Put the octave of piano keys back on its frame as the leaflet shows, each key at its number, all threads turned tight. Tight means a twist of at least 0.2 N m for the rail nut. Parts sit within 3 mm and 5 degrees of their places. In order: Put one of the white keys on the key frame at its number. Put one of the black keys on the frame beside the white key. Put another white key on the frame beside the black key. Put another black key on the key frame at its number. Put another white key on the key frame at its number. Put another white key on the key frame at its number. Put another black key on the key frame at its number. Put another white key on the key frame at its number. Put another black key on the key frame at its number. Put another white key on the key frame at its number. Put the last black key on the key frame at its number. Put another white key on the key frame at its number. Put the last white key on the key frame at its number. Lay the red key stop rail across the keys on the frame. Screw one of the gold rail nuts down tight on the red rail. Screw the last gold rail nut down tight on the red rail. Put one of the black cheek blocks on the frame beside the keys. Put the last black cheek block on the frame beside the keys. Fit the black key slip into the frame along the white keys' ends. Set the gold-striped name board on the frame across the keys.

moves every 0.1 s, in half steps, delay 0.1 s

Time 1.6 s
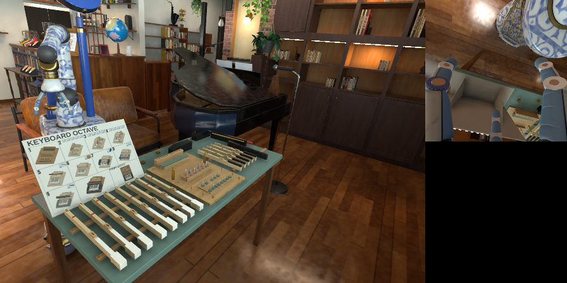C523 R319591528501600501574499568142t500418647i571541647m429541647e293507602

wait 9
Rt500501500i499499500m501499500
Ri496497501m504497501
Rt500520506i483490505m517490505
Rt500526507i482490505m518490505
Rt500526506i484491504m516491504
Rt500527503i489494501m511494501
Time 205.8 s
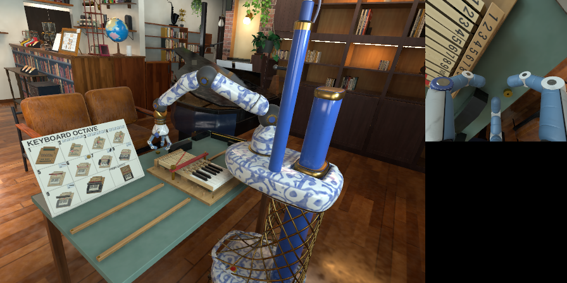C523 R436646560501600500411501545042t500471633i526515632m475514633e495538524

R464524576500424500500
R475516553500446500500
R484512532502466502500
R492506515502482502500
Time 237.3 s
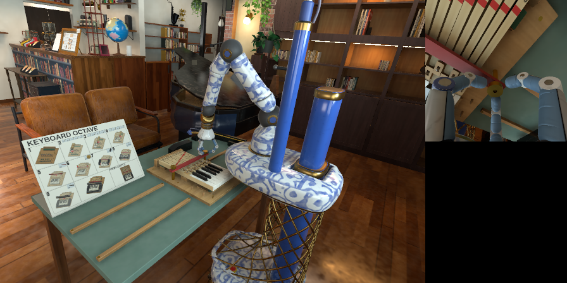C523 R500644550500600500543500591035t500474632i523513632m479512632e519509520

R498500500500382500500
R498500500500384498500
R498500498500384498500
R500498498498384500500
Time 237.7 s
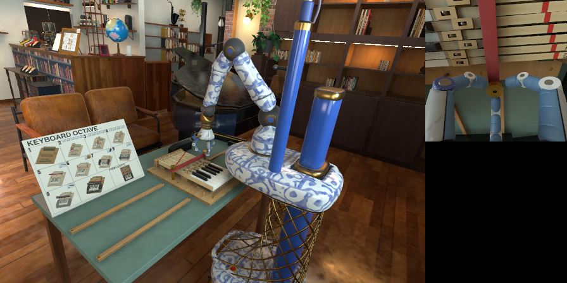C523 R499644550500600501458499591035t500474632i523513632m478512632e522507526

R500498498498382500500
R500500498500382500500
R500500496500382500500
R502500498500382498500
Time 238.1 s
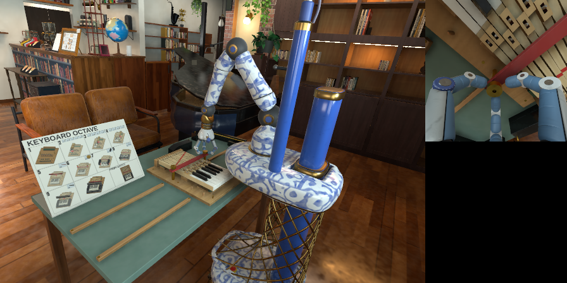C523 R499644549500600500404500527035t500474632i523513632m478512632e525507533

R504500499500382498500e509500521
R502500498500384500500
R502500498500384500500
R502500500500382500500
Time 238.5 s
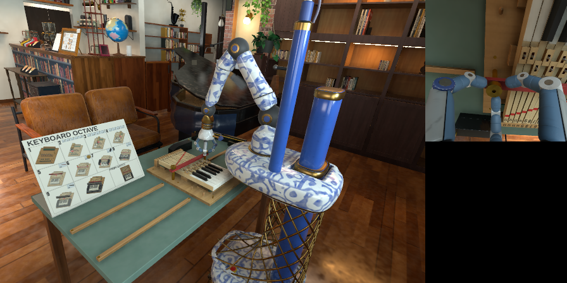C523 R500644549500600500417500444035t500474632i523513632m478512632e528506538

R502500500500382500500
R502500500500390500500
R502500500500432500500
R502498500500474500500
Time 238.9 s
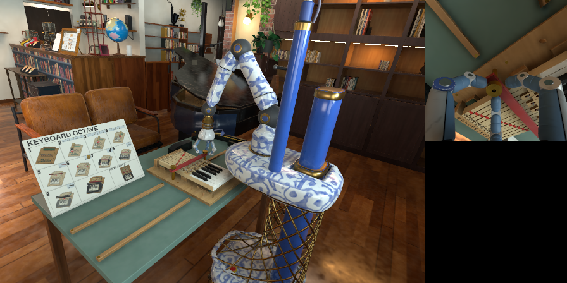C523 R500644549500600500484500401035t500474632i523513632m478512632e531507545

hold
hold
R500500502500504500500t500503500i498499500m502499500
R498500502t500505500i496498500m504498500
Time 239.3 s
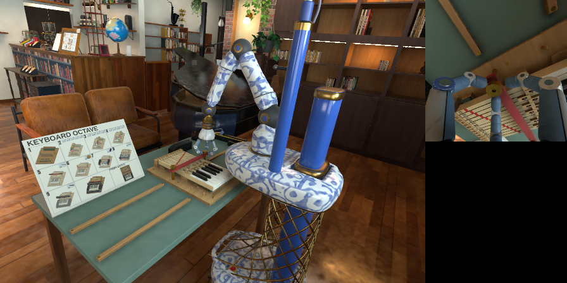C523 R501644549500600500489500401035t500475632i523513632m478512632e532507546

R498500502500504500500m504498500
R498500502500504500500t500503500i496498500m504498500
R500500500500506500500t500498500i496498500m504498500
R500500500500508500500i496498500m504498500
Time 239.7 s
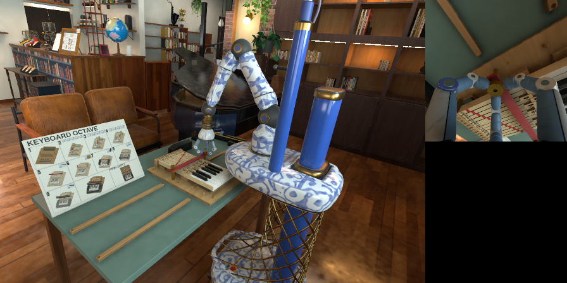C523 R500644549500600500486500401026t500479632i518510632m482510632e532507546

R500500500500510500500i496498500m502499500
R500500500500514500500i496498500m500500499
R500500500500526500500t500504499i496498498m505497497
R500500500500542500500t500511495i488493491m513492491
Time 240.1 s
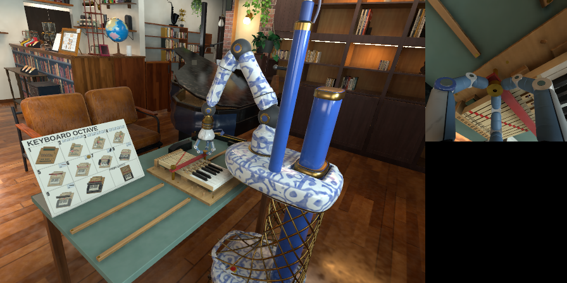C523 R500644549500600500476500403024t500477632i515509633m483510633e532507545

R498500500500572500500t500516491i481490484m521488484
R498500500500600500500t500516490i480489482m521487482
R498498500500616500500i481489484
R498498502500620500500m518486484
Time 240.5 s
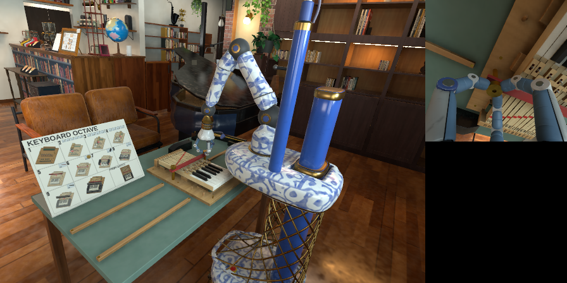C523 R500645549500600500426500432018t500480631i513508631m488510631e529507541

R500498502500618500500
R500498502500618502500m517486485
R500498500500618502500
R500496500500618500500
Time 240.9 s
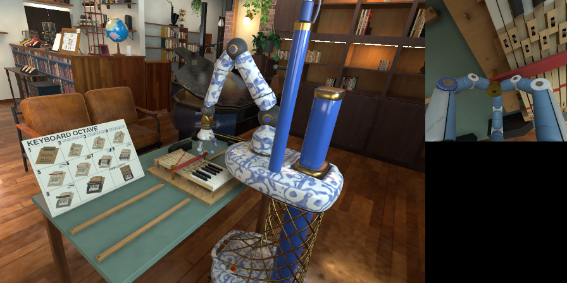C523 R499645550500600500401500513018t500480631i513508631m488510631e526507536

R500496502500618500500
R500498500500618502500
R500496500500618502500t500515490i483489485m517485484e484502466
R500496500500618500500
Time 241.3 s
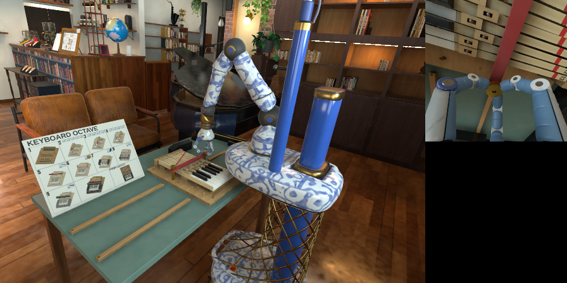C523 R499645550500600500446500584018t500480632i512508631m488510631e523507530

R502496500500618500500
R502496498502618502500
R502496498502618500500
R502496496500618500500
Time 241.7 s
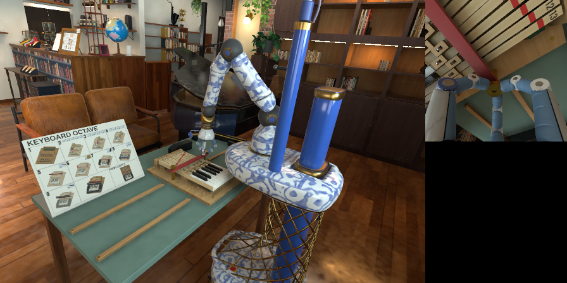C523 R500645550500600500530500595018t500480632i512508631m488510631e519508523

R500496496500618500500i483488485m516484484
R500496496502610500500
R499496496502570500500
hold
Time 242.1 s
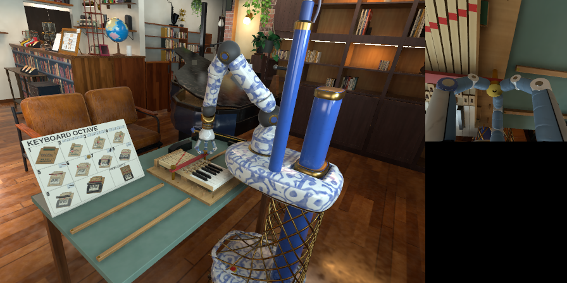C523 R500645550500600500590500544018t500480632i514507632m488511631e516510515

hold
Rt500515489m514482484
R498496498500502500500
R498496498500514500500
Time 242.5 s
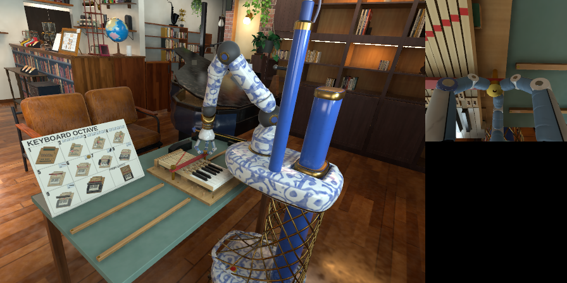C523 R500645550500600500592500540018t500480632i514507632m489511631e516511514

R499496496500528500500
R499496496500538500500
R499498496500542500500
R499498496500544498500t500516489i481491484m513480485
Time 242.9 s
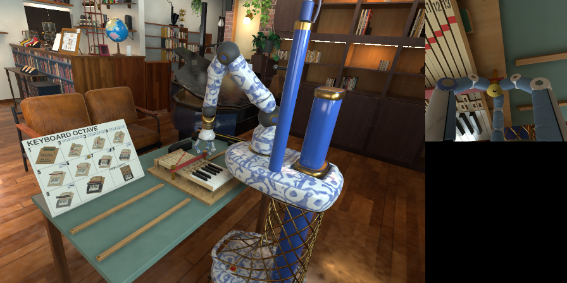C523 R500645550499600500598501519019t500480632i515506632m489512631e515511513

R499496496500540498500
R499496494500524500500i481494485m512478484
hold
Ri480497486m510476484
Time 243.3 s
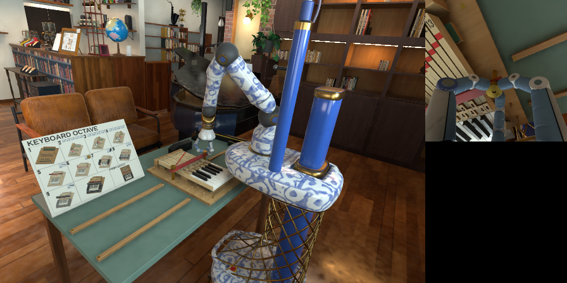C523 R500645550499600500600501496018t500480631i514503631m491514631e514512510

R497496494
R497496494500502498500
R497496494500516498500i480498486m510475483
R497496494500530500500
R497496494500538500500m509473483
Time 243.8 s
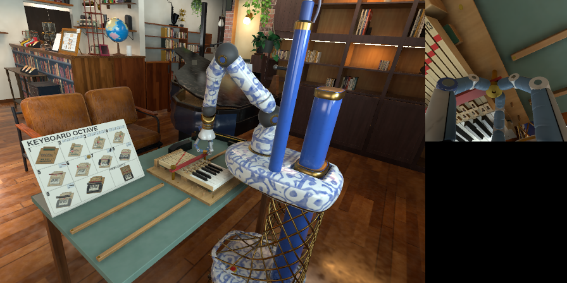C523 R500645550500600500600500491017t500481631i514504631m491514631e513513509

R495496491500540500500
R495496491500542500500t501516489i480500486
R495496493500540500500t500514491i481494484m515483484
R495496493500526498500
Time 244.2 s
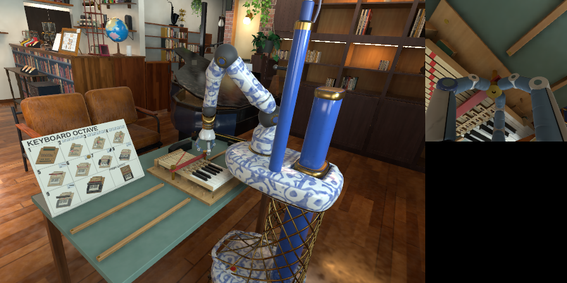C523 R501645550499600500593501463017t500481631i514503631m491514631e512514507

hold
Rm511480485
hold
R497496494500502500500
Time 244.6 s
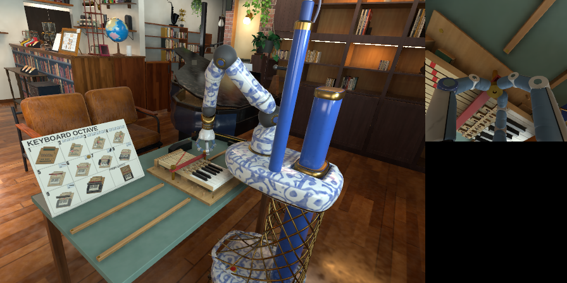C523 R500645550500600500588500452018t500481631i515502631m494516630e512515506

R497496494500514500500
R497496494498528500500i479497484m509479485
R495496493498538498500
R495496493500542498500
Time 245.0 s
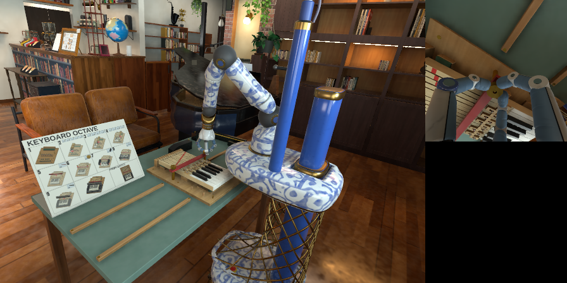C523 R500645550499600500580501440018t500481631i515501631m496517630e511515505

R497496494500542500500i478499484m506476486
R495494491500540500500i480498485m509479486e497510475
R491494491500526498500t500516492i478496485m509479488
hold
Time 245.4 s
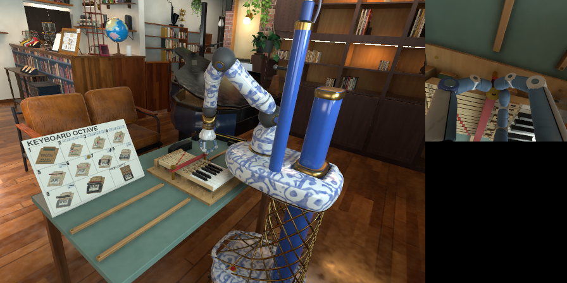C523 R501645550499600500559501419012t500483630i513498630m505512622e510517503

Rt500517491i477496484m502484497
hold
Rt500512492i483495487m501497502
Rt500502497i494499496m498504503
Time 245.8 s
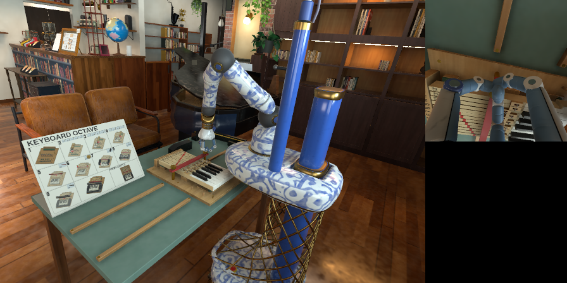C523 R500645551500600500557500418006t500488631i511496631m510497616e509518502

Rt500497500i501500500m498509503
Rt500497500i502502500m497509503
Rt500498499i501503499m497507502
Rt500499499i500503499m497504501
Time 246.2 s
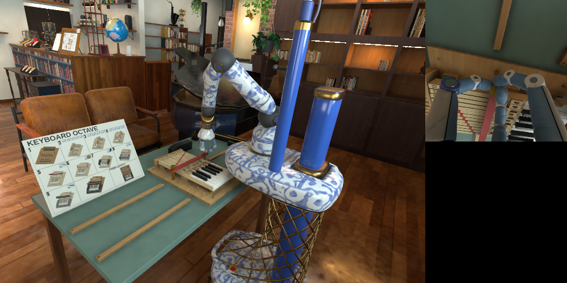C523 R499644550500600500557500418014t500483633i517494632m509505618e510518501

Rt500496499i503506499m491504504
Rt500489501i507515500m479506510
Rt500484501i510519500m475507511
Rt500490501i507522499m476507510
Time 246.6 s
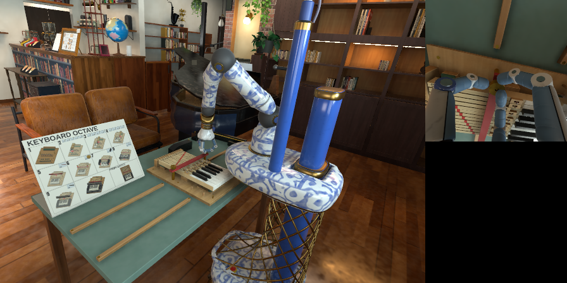C523 R499644549500600500557500418022t500475633i522502632m498509622e510518500

Rt500498500i503511500m477507510
Rt500504499i498502501m479507509
Rm490502504
Rm500499501
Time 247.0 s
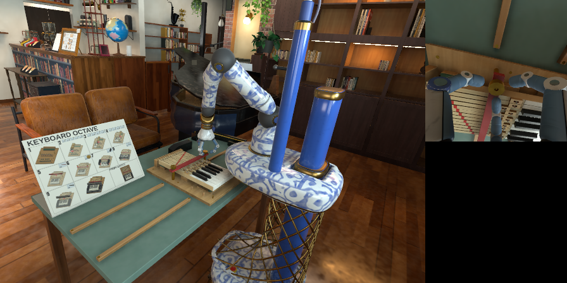C523 R499644549500600500558500418046t500470632i526516632m472516633e510518500

Rt500501500m505498499
R502498500t500496501i503501501m501500500
R502486500t500493505i508504507m494504506
R500472504t500487512i513507513m490506512
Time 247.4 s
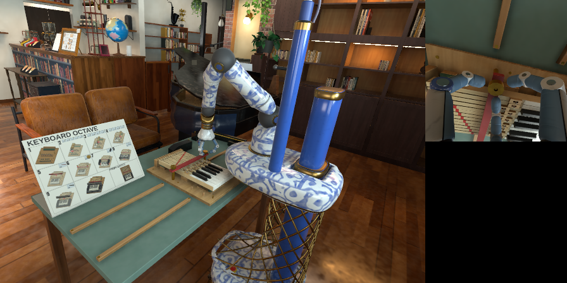C523 R500644549500600500558500419044t500470633i526515633m474515633e510518500

R499458524500498500500t500487512m490506510
R496452550500496500500t500490508i509505507m491505507
R494466580500494500500
R494486600500492498500m497502502
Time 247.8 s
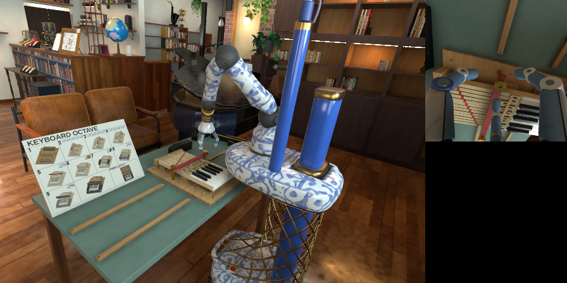C523 R499635556499600500560500420073t500456646i539522646m461522645e513514501

R492496612500492498500
R492498612500492500500t500498500
R493500610500490500500
R491500610500490500500
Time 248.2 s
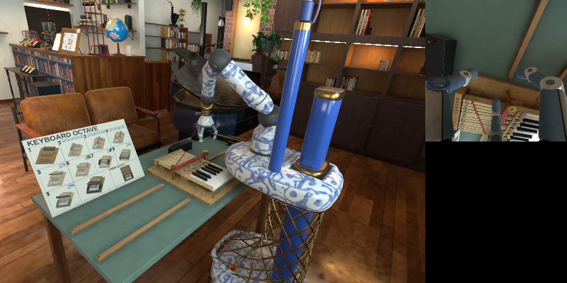C523 R497634579500600499565499424077t500454646i541523646m459524647e507519515

R491500610502492502500
R492502612502492502500
R492502612502492500500
R491504610502492500500
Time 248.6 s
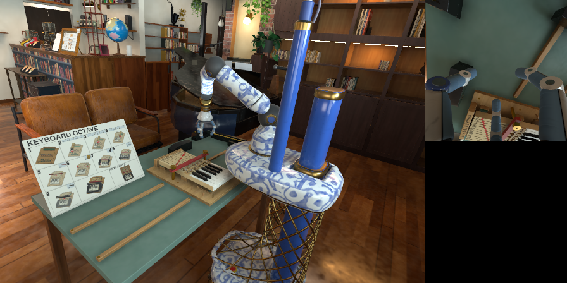C523 R496635603501600499570499428078t500453646i541523646m459524647e503528533

R491510608502490502500
R491514610502490502500
R489520609502492502500
R489524605502492502500
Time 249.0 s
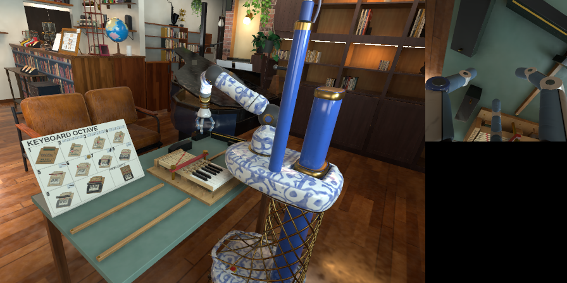C523 R494637626501600499574499433078t500453646i541523646m459524647e504539551

R490524598502492502500
R491522588502494502500
R492516564501496504500
R495510540
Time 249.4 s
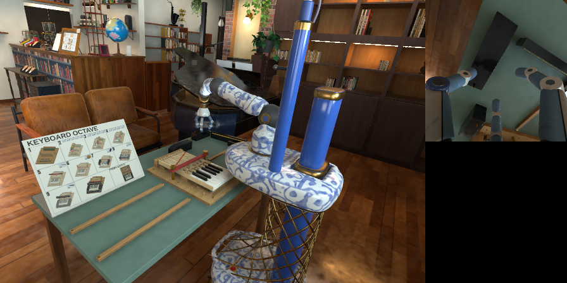C523 R493641646501600499578498437078t500453646i541523646m459524647e510555569

R496504520504498502500
hold
hold
hold
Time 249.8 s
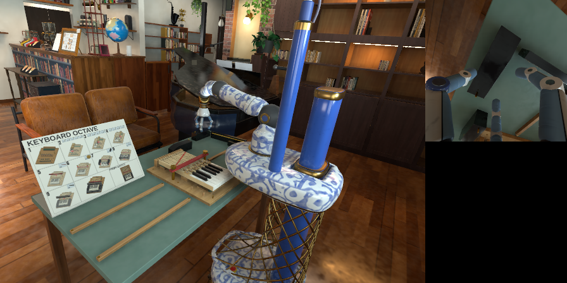C523 R492642650500600500578500438078t500453646i541523646m459524647e513560574

R496506500
R492516501
R490526501500502500500
R492532501
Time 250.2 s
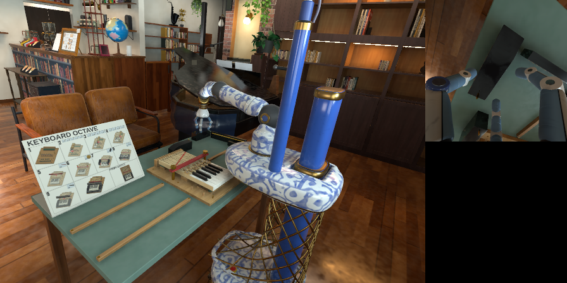C523 R491644650500600500578500438078t500453646i541523646m459524647e513561574

R496530500
R500522500500500502500
R500512500
hold
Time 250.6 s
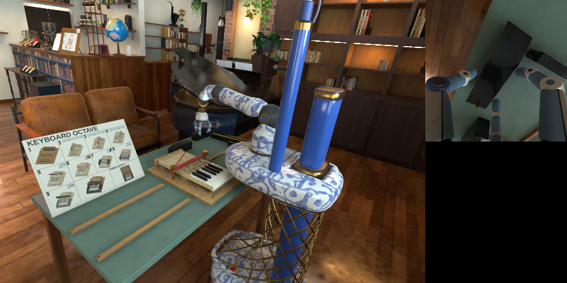C523 R490650650500600500578500437078t500453646i541523646m459524647e513565575

hold
hold
Rt500509500i489494500m511493500
hold
hold
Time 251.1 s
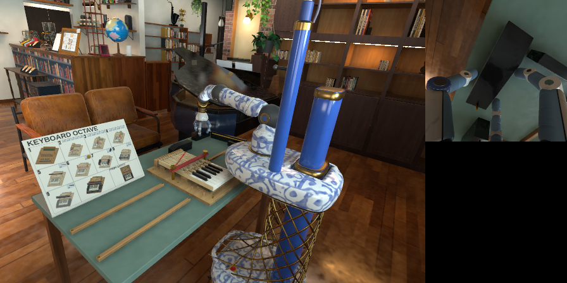C523 R490650650499600500578500437068t500457646i536521646m464521647e514565575

Rt500505500m505497500
Rt500507500i495497500m506496499
Rt500510500i494495500m507495499
Rt500512500i494494500m507493499
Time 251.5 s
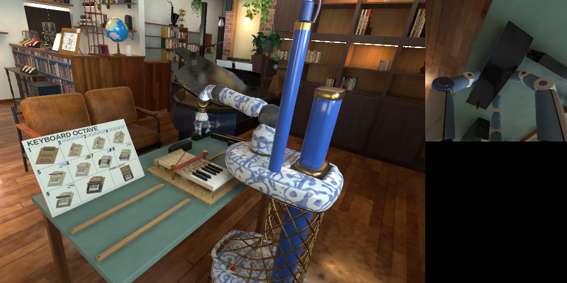C523 R490650650499600500578500437057t500460647i530518647m470519647e514565575

Rt500513499i495493500m506492499
Rt500514497i496492499m504491498
Rt500515495i497491498m502490497
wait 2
R502490500
R502476500
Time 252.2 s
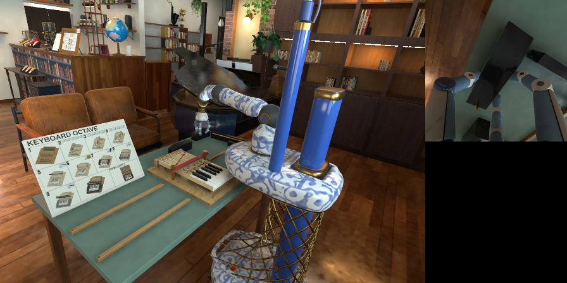C523 R490650650499600500578501437054t500461647i528518647m472518646e514565575

R500452500
R500430500e497470492
R500420500
R500426498
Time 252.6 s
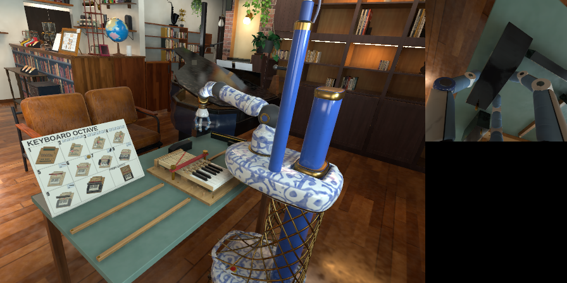C523 R490641650499600500578501437054t500461647i528518647m472518646e513560574

R500442500
R500462500
R500484500
R500494500
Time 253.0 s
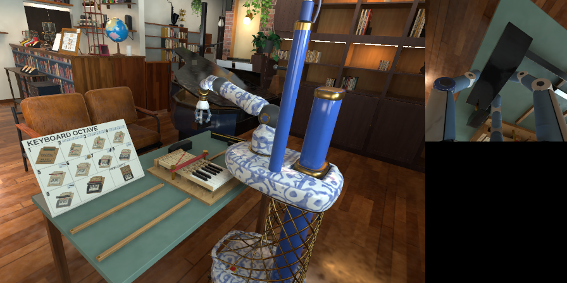C523 R490629650499600500578501437054t500461647i528518647m472518646e514555573

hold
hold
B500499500
B496495500
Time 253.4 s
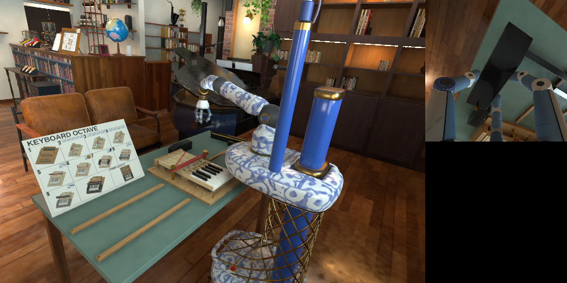C523 R490629650499600500578500437054t500461647i528518647m472518646e514555573

B489489501
B482481501
B476475501
B472470501
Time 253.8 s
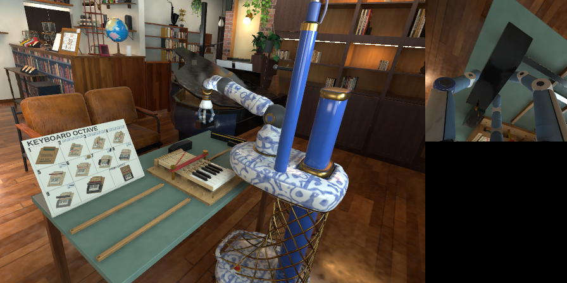C523 R498629651500600500578500438054t500461647i528518647m472518646e520555574

B470468501
B469467502
B471469502
B476474501
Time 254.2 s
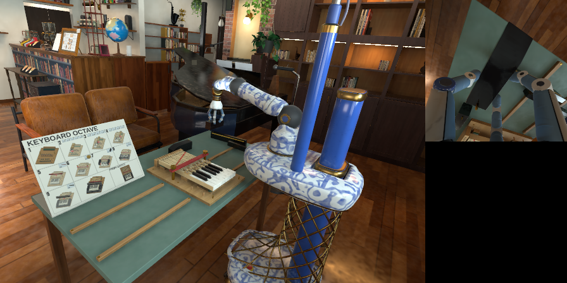C523 R515629653499600500578500438054t500461647i528518647m472518646e538555576

B482481501
B488488501
hold
hold
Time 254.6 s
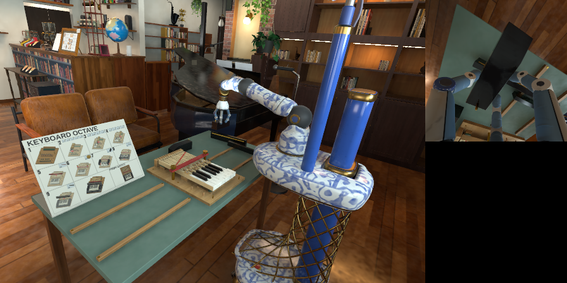C523 R525629655499600500579501438054t500461647i528518647m472518646e549555578

R498498500500500498500
hold
hold
hold
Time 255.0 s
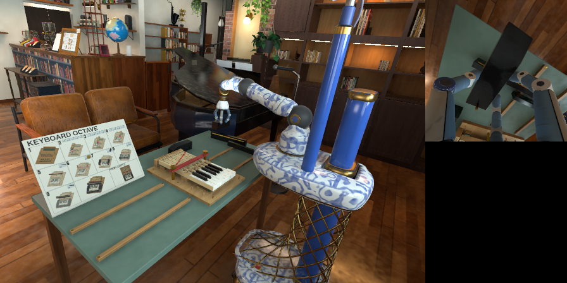C523 R525629655500600500579500438054t500461647i528518647m472518646e549555578

R499498488500486500500
R501498472500468500500
R501496446500444500500
R501496426500420500500
